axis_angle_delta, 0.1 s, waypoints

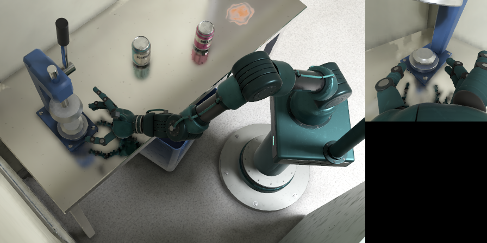R 800 165 948, 95 -10 -30, -6 -99 13, 90, tips 0 -56 144, 35 102 129, 12 53 147, -12 52 147, -35 103 129. Camera 611 726 2373, -7 -38 -92, -100 -3 8

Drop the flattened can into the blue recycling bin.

position: 5.3 -0.5 -1.8; rotation: 0.94 -0.17 -0.30 0.2; gripper: 8.9; thumb: 0.0 0.1 0.0; index: 0.0 0.1 0.0; middle: 0.0 0.0 0.0; ring: 0.0 0.0 0.0; little: 0.0 0.0 0.1
